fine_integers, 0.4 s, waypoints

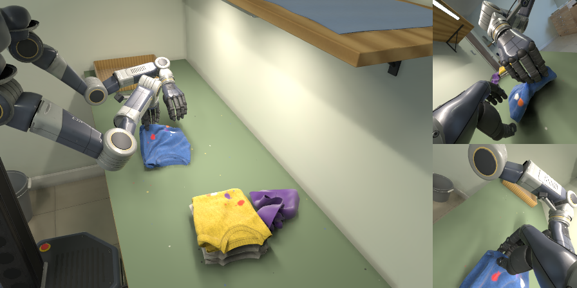R 447 121 870, 0 -1 -100, 0 100 -1, 2, tips 15 33 125, 24 50 125, 3 50 126, -13 48 122, -28 49 109. L 560 167 866, 5 -42 -91, -9 90 -43, 55, tips 15 -12 124, 21 -82 126, 4 -82 125, -13 -83 122, -28 -84 109. Base. Camera 370 -1060 1563, 24 79 -56, 96 -28 1
44729,12098,87030,-13,-31412,168,242,1517,3251,12526,2402,4956,12548,328,5031,12596,-1270,4775,12170,-2762,4888,10906,56042,16694,86560,-1574,30386,-6777,5539,1476,-1185,12435,2132,-8228,12561,374,-8220,12535,-1252,-8281,12154,-2773,-8448,10937,0,0,0

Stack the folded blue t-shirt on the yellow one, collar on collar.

44736,12080,87033,-11,-31412,163,0,1733,5799,11626,1986,3676,11977,438,4247,12196,-1235,4743,12197,-2768,4923,10902,55484,15007,82831,-1515,29604,-9332,5581,1481,-1161,12436,2128,-8250,12562,374,-8161,12499,-1246,-8332,12208,-2756,-8435,10916,1,7,5
